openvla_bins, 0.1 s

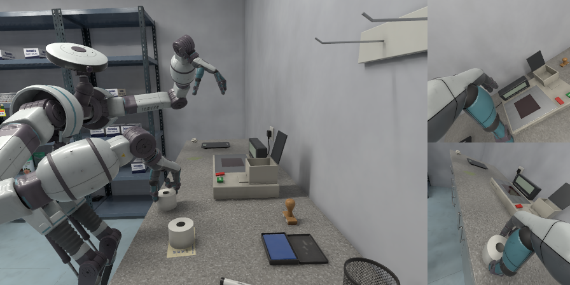R -178 189 842, -7 96 27, 70 -15 70, 41, tips 22 16 153, 22 101 155, 9 55 87. L -24 -257 1138, 3 98 22, -100 3 0, 119, tips 21 14 152, 30 -130 154, 6 -130 154. Camera 419, -3 -98 -22

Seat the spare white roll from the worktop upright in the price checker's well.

128 117 126 128 128 128 56 128 128 128 128 128 128 128 128 127 128 128 128 128 128 128 255 128 128 128 128 128 128 128 128 128
